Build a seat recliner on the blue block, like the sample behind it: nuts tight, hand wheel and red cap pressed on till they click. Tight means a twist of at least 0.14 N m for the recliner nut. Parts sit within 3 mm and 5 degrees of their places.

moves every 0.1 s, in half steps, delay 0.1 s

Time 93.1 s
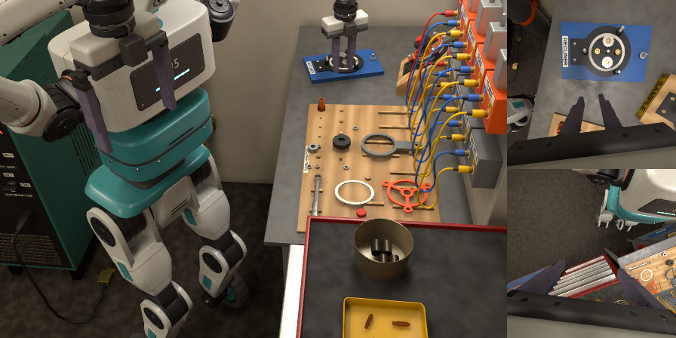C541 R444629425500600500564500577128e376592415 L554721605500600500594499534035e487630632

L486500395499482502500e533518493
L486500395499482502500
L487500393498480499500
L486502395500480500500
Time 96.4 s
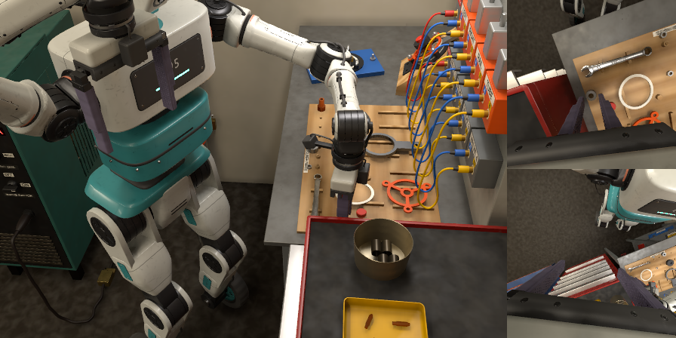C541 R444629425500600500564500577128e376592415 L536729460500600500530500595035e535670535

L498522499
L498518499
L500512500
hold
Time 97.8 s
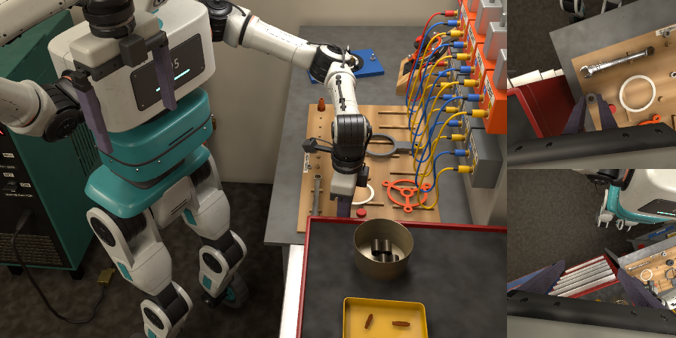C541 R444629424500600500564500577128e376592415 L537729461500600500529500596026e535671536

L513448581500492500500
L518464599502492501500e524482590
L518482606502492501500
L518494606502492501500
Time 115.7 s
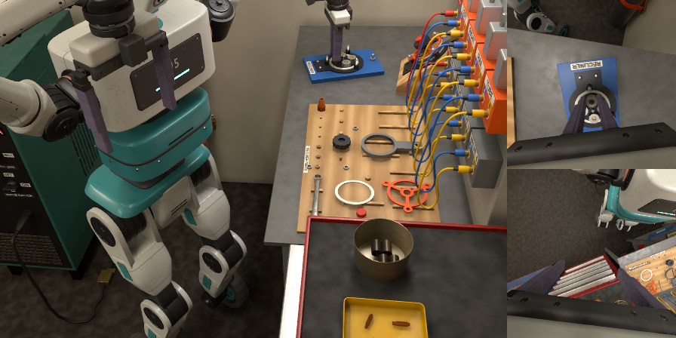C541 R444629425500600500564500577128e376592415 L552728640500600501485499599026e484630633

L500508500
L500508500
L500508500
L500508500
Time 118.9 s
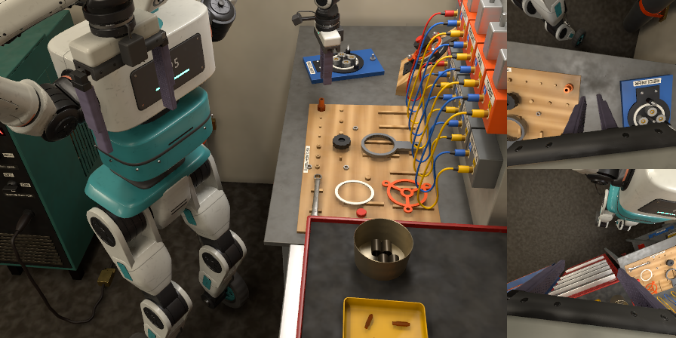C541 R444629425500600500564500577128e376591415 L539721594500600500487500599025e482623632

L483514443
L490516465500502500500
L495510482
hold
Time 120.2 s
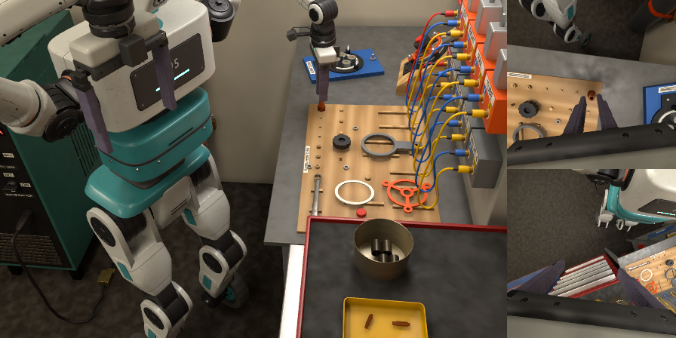C541 R444629425500600500564500577128e376592415 L535725580500600500487500599025e488633633

Le492538509
Le494540506
Le495540504
Le495538504
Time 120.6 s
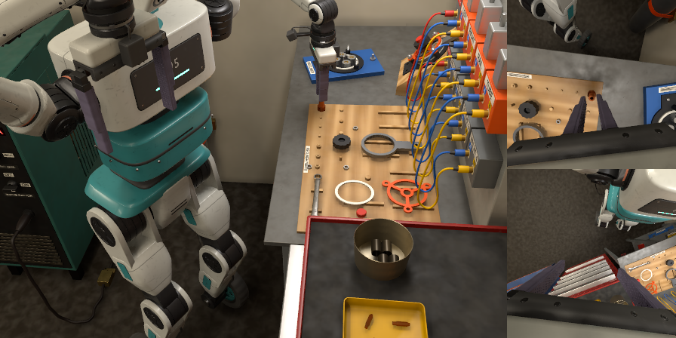C541 R444629425500600500564500577128e376592415 L535725580500600500488500599025e486644635

Re500498500 Le494540501
Le496544499
hold
hold
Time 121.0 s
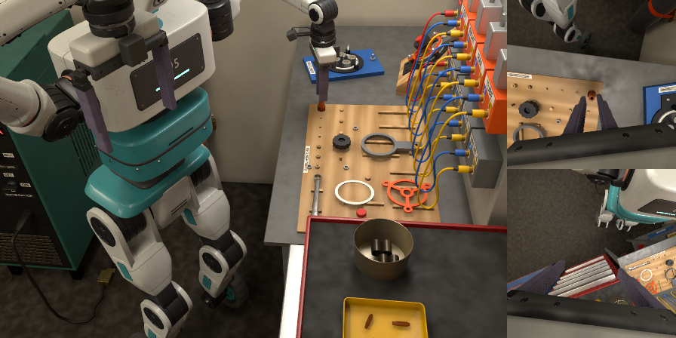C541 R444629425500600500564500577128e376592415 L535725580500600500487500599025e485651635

hold
hold
L500514500
L499526502e501504498
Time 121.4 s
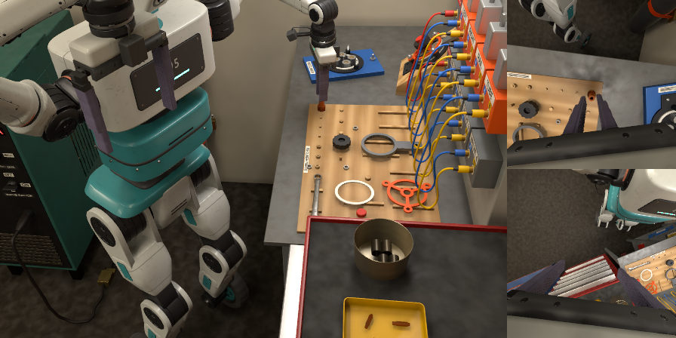C541 R444629425500600500564500577128e376592415 L535726580500600500487500599025e485652635

L499528502e500504500
L500524500e500504500
L499514502
hold
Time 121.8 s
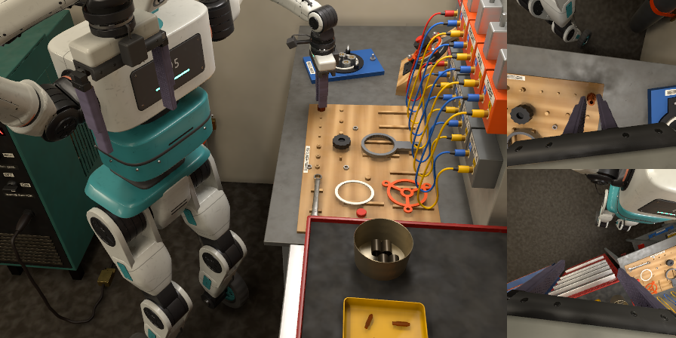C541 R444629425500600500564500577128e376592415 L535731580500600500488500599025e485652635

L500500500
L500500500500500500475
hold
hold
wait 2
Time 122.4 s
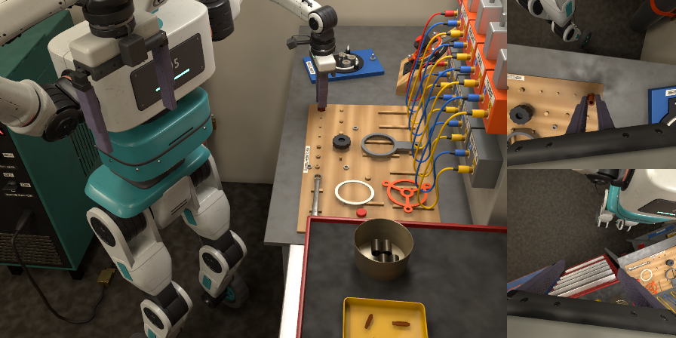C541 R444629425500600500564500577128e376592415 L535731580500600500488500599015e485652635

hold
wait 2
L502476501
L504452508
L512448532
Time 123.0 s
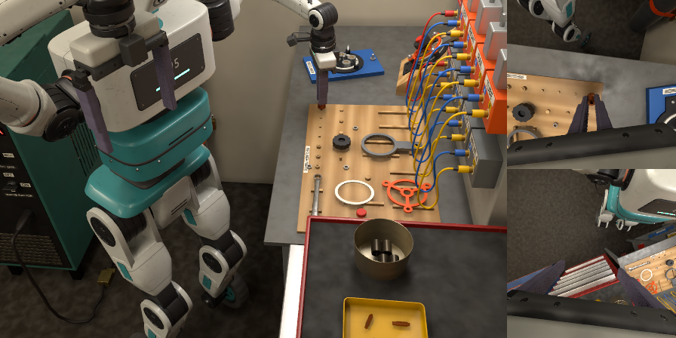C541 R444629425500600500564500577128e376592415 L536727580500600500487500599015e485652635

L523454556499498502500
L531468576e472508506
L536484586e478504504
L538494590e483502503
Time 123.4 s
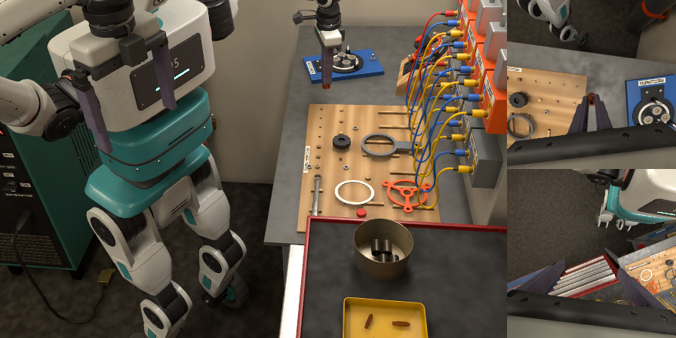C541 R444629425500600500564500577128e376592415 L542718596499600499487501599015e478653636

L538498590e492500502
L538500590e497498501
L538500590504498498500e506498499
L538500590e511500498
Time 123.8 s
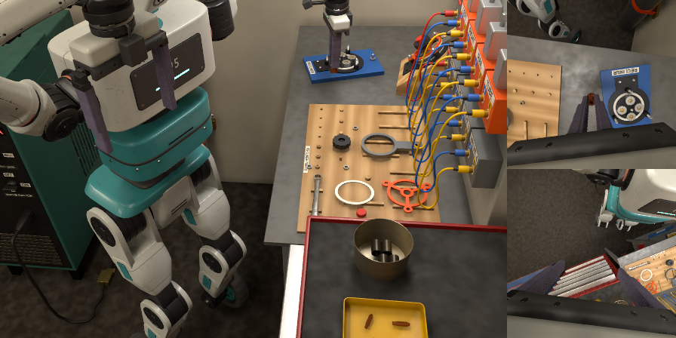C541 R444629425500600500564500577128e376591415 L550718617499600499486501599015e477653636

L538502590
L538504588
L534508578
L526512558
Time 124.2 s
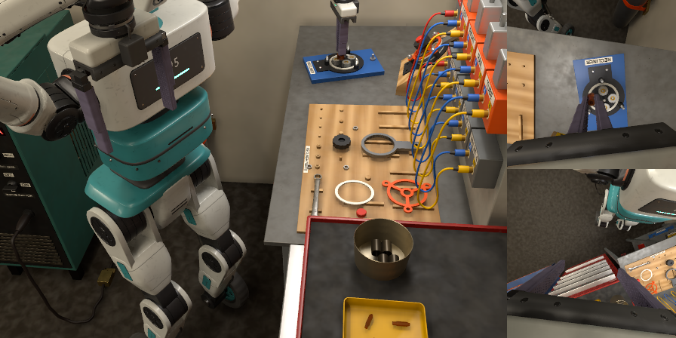C541 R444629425500600500564500577128e376591414 L557719636500600499486501599015e482652636

L516514537
L508508517
L504502505
L502500501500498500500
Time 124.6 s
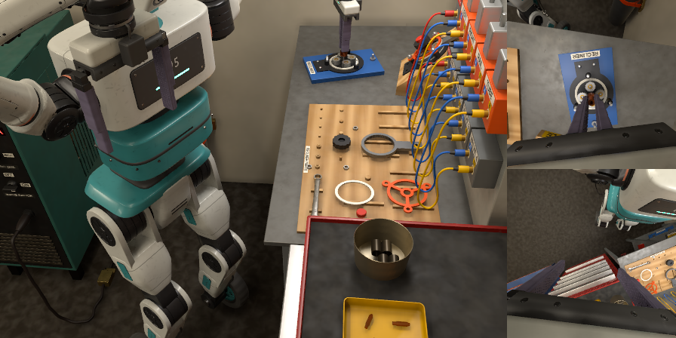C541 R444629425500600500564500577128e376591414 L559721641500600500486500599015e484652635

hold
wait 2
L501500498
L501502498
L501506498
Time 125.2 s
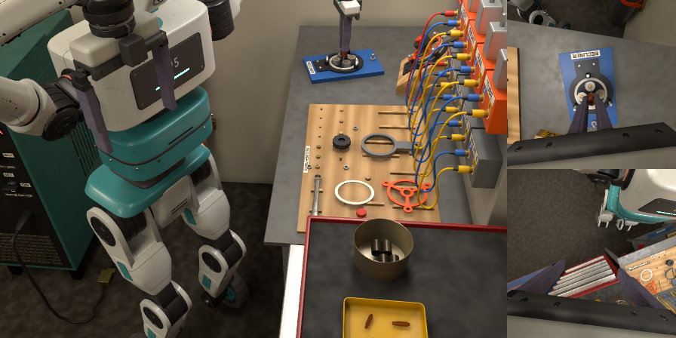C541 R444629425500600500564500577128e376591415 L559721641500600500485500599015e485652635

L501508498
L500510500
L500512500
L502510501
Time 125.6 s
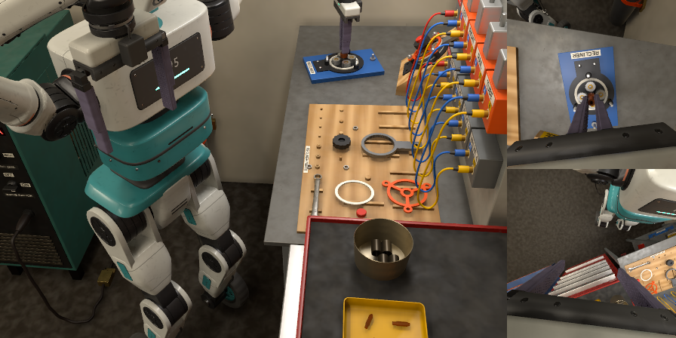C541 R444629425500600500564500577128e376591415 L559723641500600500485500599015e485652635

L500510500
L500510500
L500510500
L500510500
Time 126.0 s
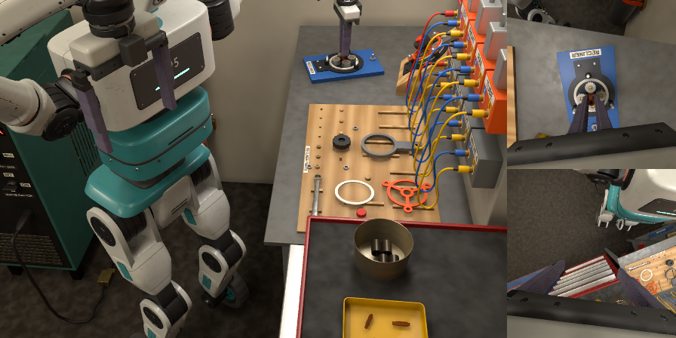C541 R444629425500600500564500577128e376591415 L559725641500600500485500599015e485652635

L500510500
L500510500
L500508500e503510499
L500504500
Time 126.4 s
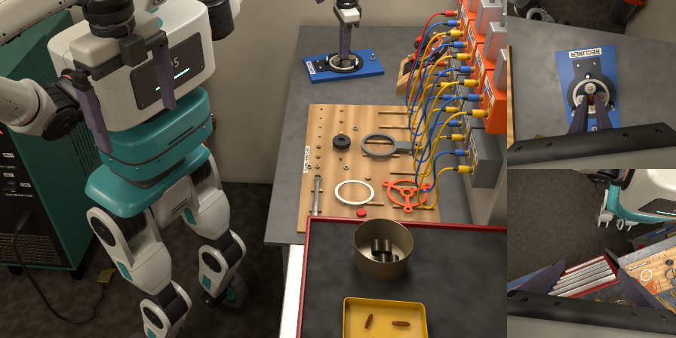C541 R444629425500600500564500577128e376591415 L559728641500600500485500599015e485653635

L500500500
hold
hold
hold
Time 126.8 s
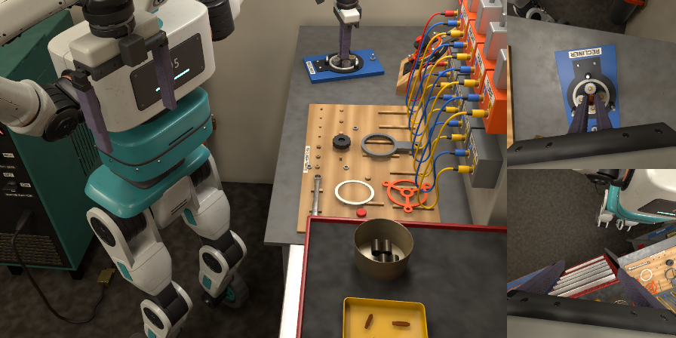C541 R444629425500600500564500577128e376592415 L559728641500600500485500599015e485654635

hold
hold
L500500500500500500510
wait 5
L500478500
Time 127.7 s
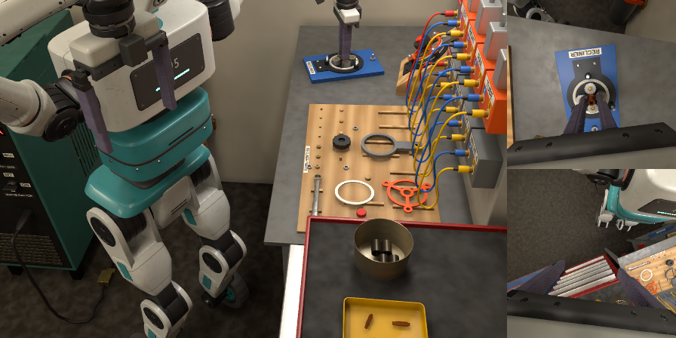C541 R444629425500600500564500577128e376592415 L559728641500600500485500599025e485654635

L502458497500502500514
L505462482
L507478461501504498500
L514490432499506497500
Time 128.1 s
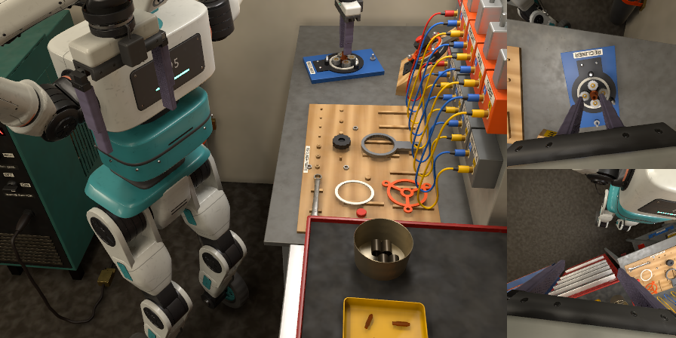C541 R444629425500600500564500577128e376592415 L560721638501600500486500599039e485652635

L519496407498506496500
L520498393499506497500
L522500392501506496500
L522500392499508494500
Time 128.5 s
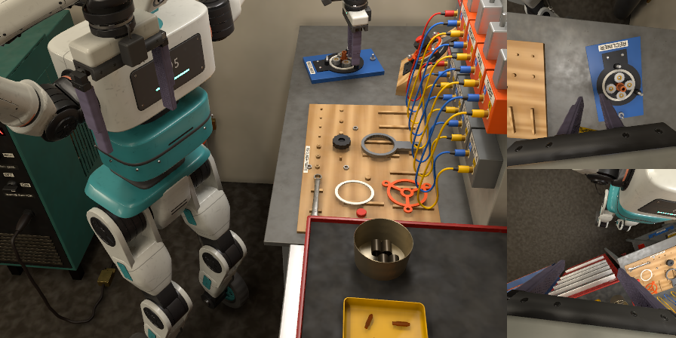C541 R444629425500600500564500577128e376592415 L565720617503600500491500600039e488652634

L520500393498508496500e540504483
L522500392498506496500
L522500392498506496500
L520500393498508496500
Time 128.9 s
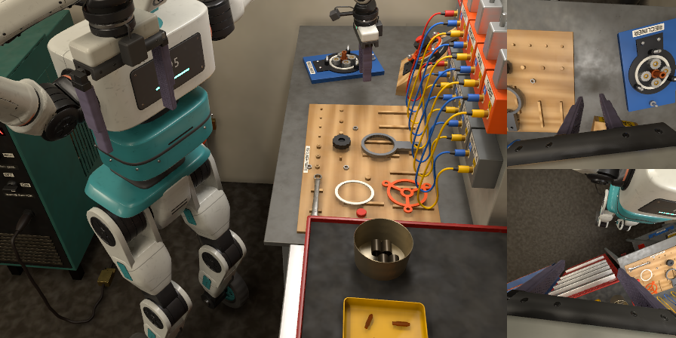C541 R444629425500600500564500577128e376591415 L570720593507600500496500600039e498651630

L520500393499508494500
L522500392499508494500
L520500393498508496500
L522500392498506496500
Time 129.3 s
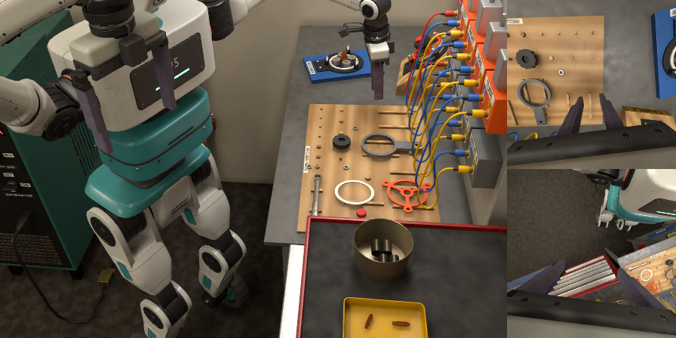C541 R444629425500600500564500577128e376591415 L575720570510599499502501600039e511649623

L520500393501506496500
L520502393501508496500
L520506393499506494500
Re499500502 L522518399499506494500e548492428
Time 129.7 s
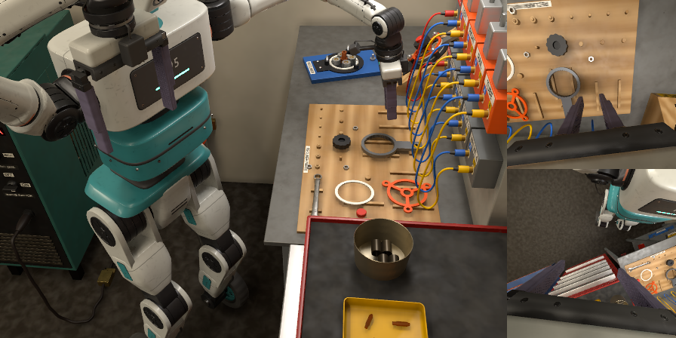C541 R444629425500600500564500577128e376591415 L580720546513599499507500600039e526647609

L518528411499508494500
L514532440499508494500
L507534471501506496500
L501522491499504497500
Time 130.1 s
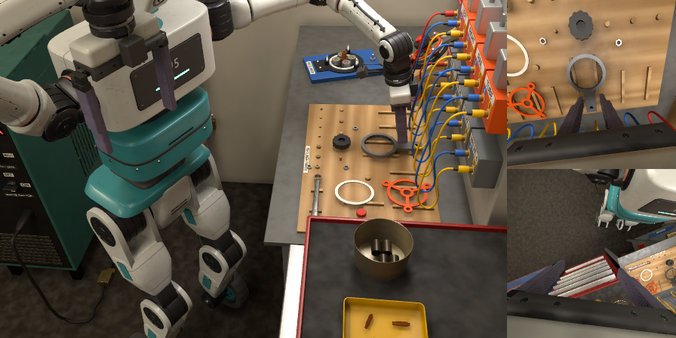C541 R444629424500600500564500577128e376591415 L584726529516599498513499599039e535647595

hold
L500500500
hold
hold
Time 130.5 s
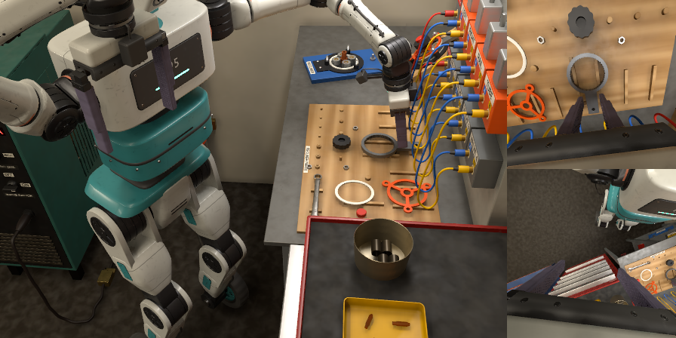C541 R444629425500600500564500577128e376591415 L584728528517598498514500599039e535647594

L503510499
L504520501
L504522501
L504518498
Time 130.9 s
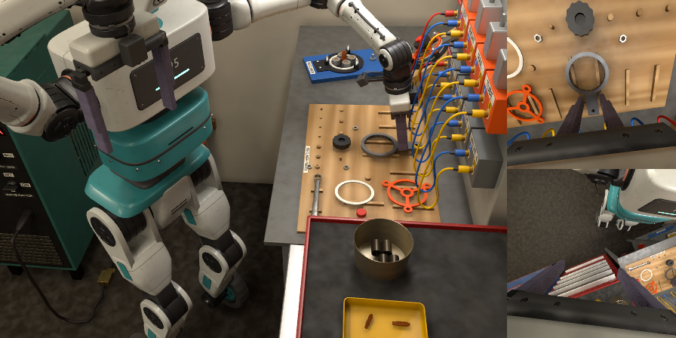C541 R444629425500600500564500577128e376591415 L585732529517598498514500599039e536648593

L501510498
hold
hold
L502500501500500500479
hold
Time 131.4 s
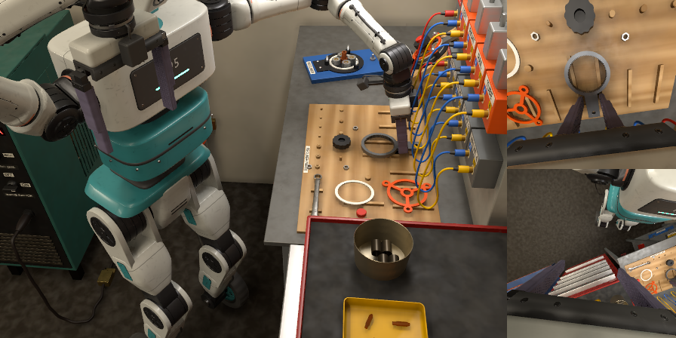C541 R444629425500600500564500577128e376591415 L585733528517598498514500599039e536649592

hold
hold
hold
hold
L498474506500498500500
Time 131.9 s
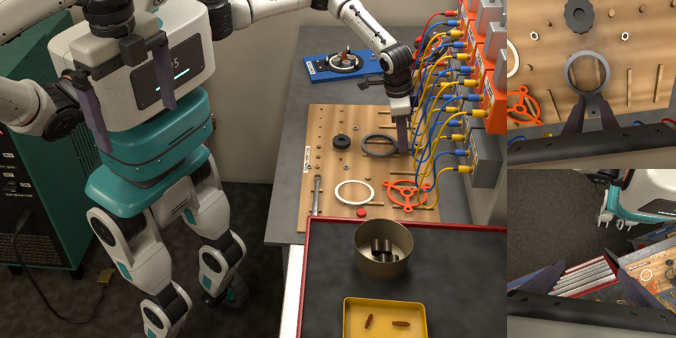C541 R444629425500600500564500577128e376591415 L585733528517598498514500599029e536649592

L498446518500496500500
L497434541500494500500
L494438570500492500500
L493454589499492502500
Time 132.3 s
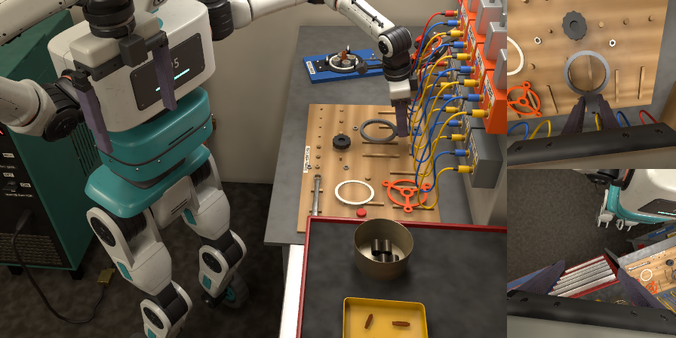C541 R444629424500600500564500577128e376591415 L584722535518598499510499599029e533647597

L494474599499494502500
L495488602500496500500
L492496605502494501500
L492498605502494501500
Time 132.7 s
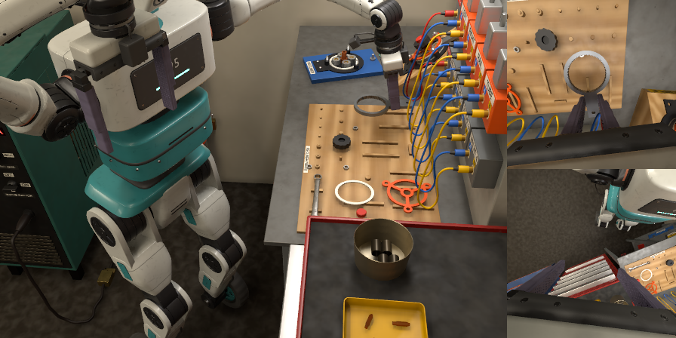C541 R445629425500600500564500577128e376591415 L582717558518598499506500600029e522647613

L493498604502494501500
L492500603500494500500
L493500604500494500500e444514537
L493498604502494501500e447518532
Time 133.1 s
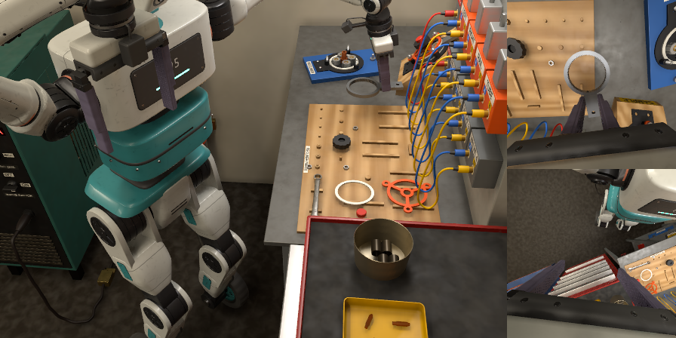C541 R444629425500600500564500577128e376591415 L580717584518598499501501600029e506650626

L492498603502494501500
L493498604502494501500
L493498604500494500500
L492498603501494498500
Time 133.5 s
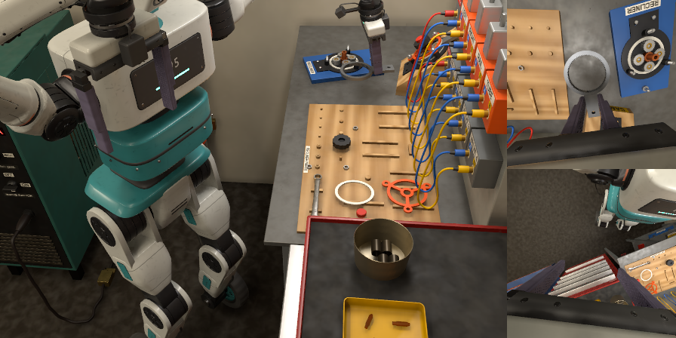C541 R444629425500600500564500577128e376591415 L579717604517599500497500600029e498652630

L493498604503494499500
L493496604502494501500
L492498603500494500500e481508507
L493500594e485512504
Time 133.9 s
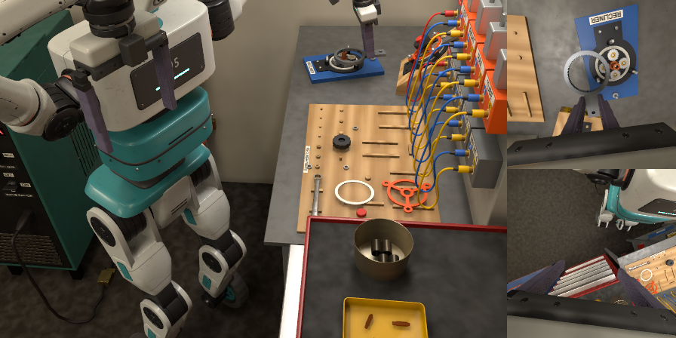C541 R444629425500600500564500577128e376591415 L577717627517599501493500600029e491652633

L493506582503496499500
L498516554503496499500
L499526526502496501500
L500532507
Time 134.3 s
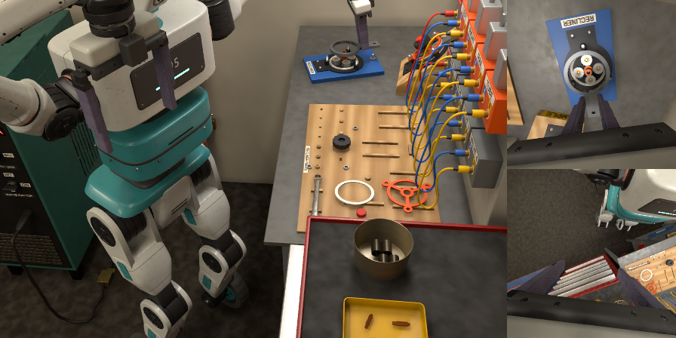C541 R444629425500600500564500577128e376591415 L575721643517598502490500599029e489654634

L500532500
L498518499
hold
L498498499
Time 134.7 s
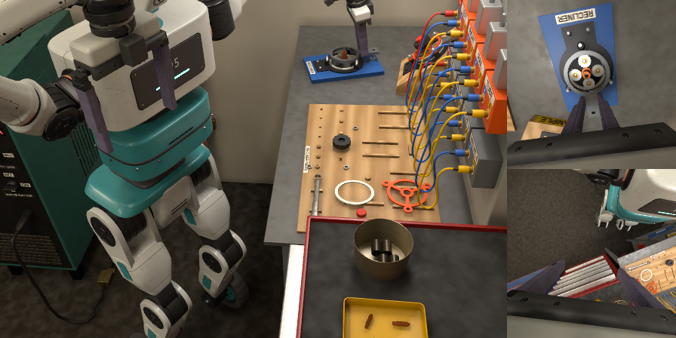C541 R445629425500600500564500577128e376591415 L575726643517598502489500599029e489654634

hold
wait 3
L499498497500502500500
L498502496
L498506499500502500500
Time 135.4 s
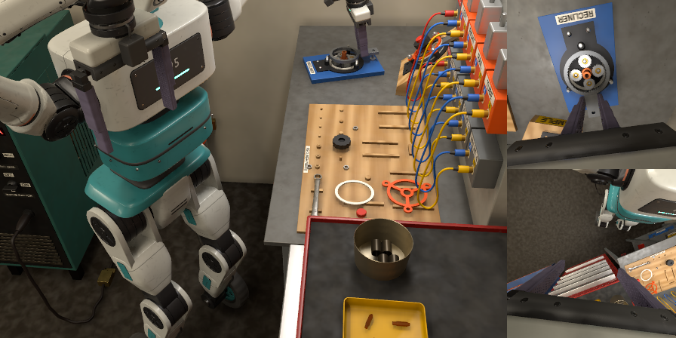C541 R444629425500600500564500577128e376591415 L575726643517598502490500600029e489654634

L500508500
L500504500
hold
L498498499
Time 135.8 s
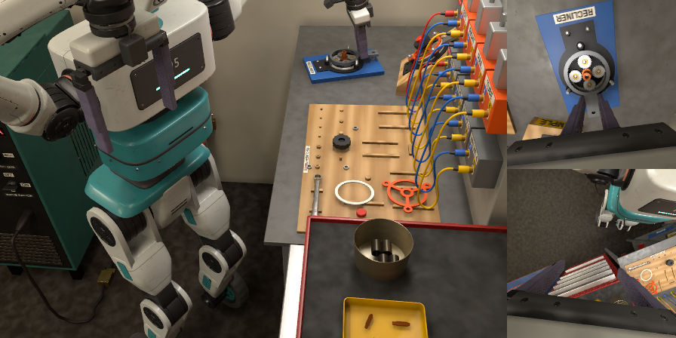C541 R444629425500600500564500577128e376591415 L575728643518598502491500600029e489654634

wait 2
L500502500
L500506500
L500508500
L500508500
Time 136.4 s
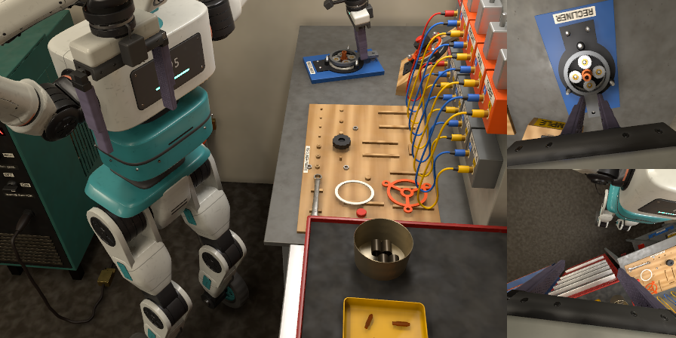C541 R444629425500600500564500577128e376591415 L575729643517598502491500600029e489654634

L500506500
L498506499
L498504499
hold
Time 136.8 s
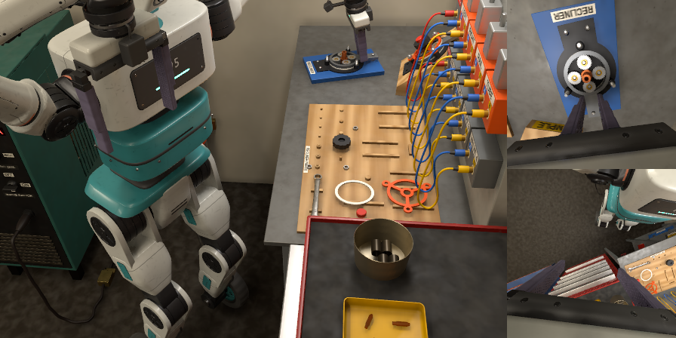C541 R444629425500600500564500577128e376591415 L575731643517598502491500600029e489655633

hold
L500498500
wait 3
L500500500500500500510
L500500500500500500509
hold
hold
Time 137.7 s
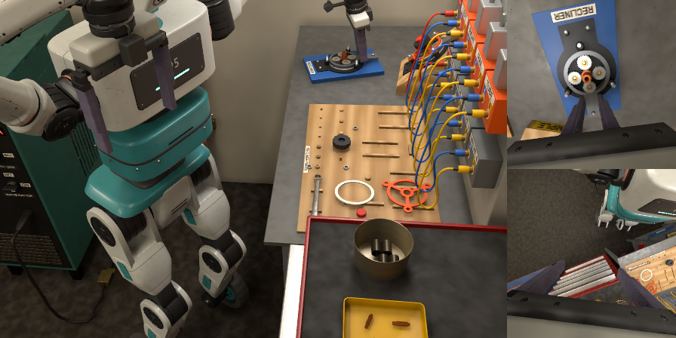C541 R444629425500600500564500577128e376591415 L575731643517598502491500600029e489655633

hold
hold
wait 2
L499476494500506500500
L496452485502512501540
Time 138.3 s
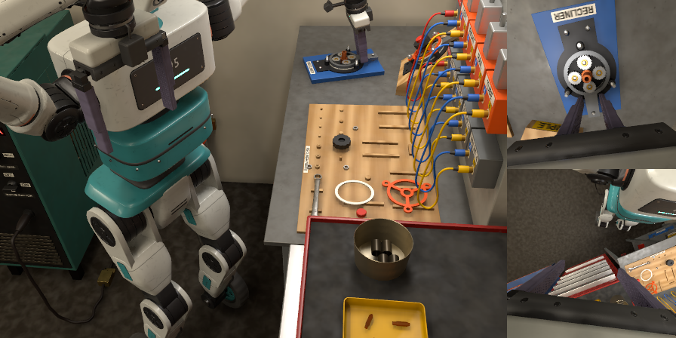C541 R445629425500600500564500577128e376591415 L575729642518598502493500600038e489654634

L491450456502518504540
L486460423502522504540
L481474406502522504540
L478488396499520504540e497502501
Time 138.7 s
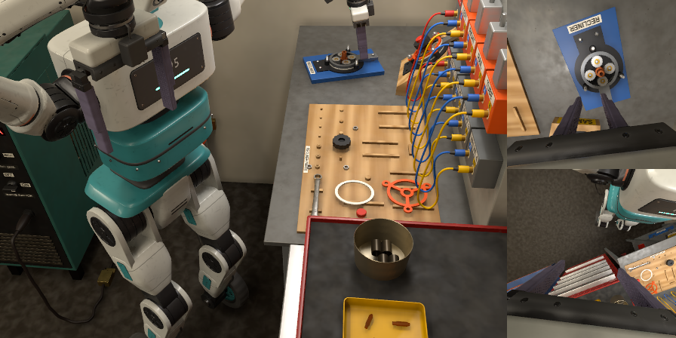C541 R444629425500600500564500577128e376591415 L573720630516599501506498600057e488652634

L478498392499520504537e509504497
L480502393499520504500e512500496
L478502392499520504500e522496493
L478500392499522504500e528498490
